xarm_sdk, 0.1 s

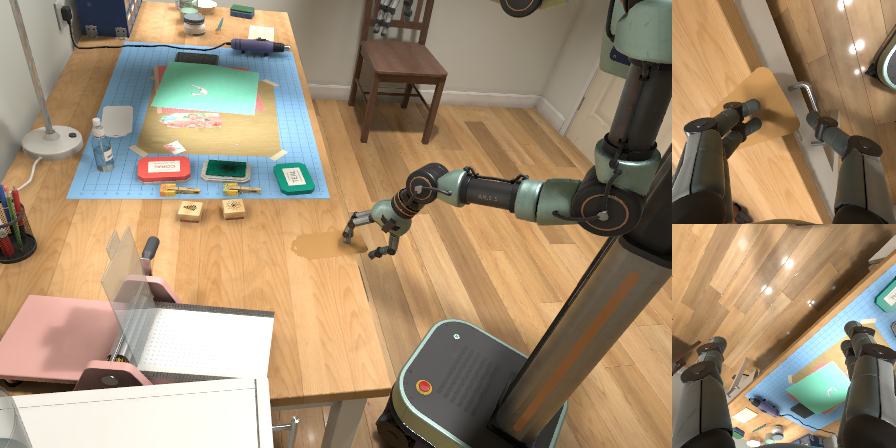R 656 -238 1077, 0 0 -100, 0 100 0, 126, tips 0 -75 146, 12 74 147, -12 74 147. L 389 241 757, 41 12 -90, -87 -24 -43, 50, tips 0 34 146, 12 -34 147, -12 -33 147. Camera 52 1000 1508, 36 -67 -65, -81 -57 13
right.set_servo_cartesian([656.5, -237.6, 1077.1, -179.9, -0.1, 180.0])
right.set_gripper_position(850)
right.move_thumb(0.0, -74.9, 145.6)
right.move_index(11.5, 73.6, 146.7)
right.move_middle(-11.5, 73.6, 146.7)
left.set_servo_cartesian([388.9, 240.7, 757.3, -154.5, 0.1, -74.3])
left.set_gripper_position(340)
left.move_thumb(0.0, 34.1, 145.8)
left.move_index(11.5, -33.7, 147.0)
left.move_middle(-11.5, -33.2, 146.9)

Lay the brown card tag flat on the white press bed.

right.set_servo_cartesian([656.0, -237.8, 1077.2, -179.9, -0.1, 180.0])
left.set_servo_cartesian([390.8, 239.9, 754.7, -147.4, 0.3, -74.4])
left.set_gripper_position(270)
left.move_thumb(0.0, 28.6, 145.8)
left.move_index(11.5, -27.7, 147.0)
left.move_middle(-11.5, -27.1, 146.9)
